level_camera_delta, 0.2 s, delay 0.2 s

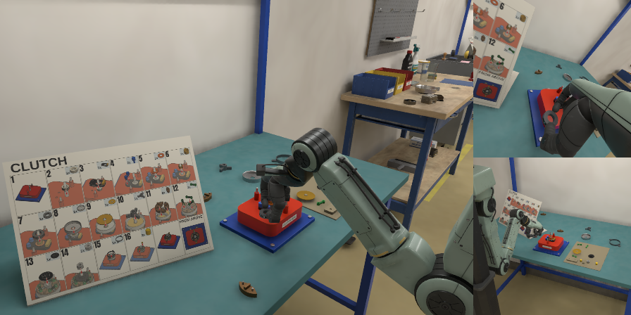R 92 485 781, -12 99 0, -16 -2 99, 16, tips 23 32 129, 23 80 131, 8 54 77, -13 52 68. Base. Camera 587, 1 39 92, 100 -3 0

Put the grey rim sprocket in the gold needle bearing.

R514449578501491499485t500505498i501493497m500500500r500500501
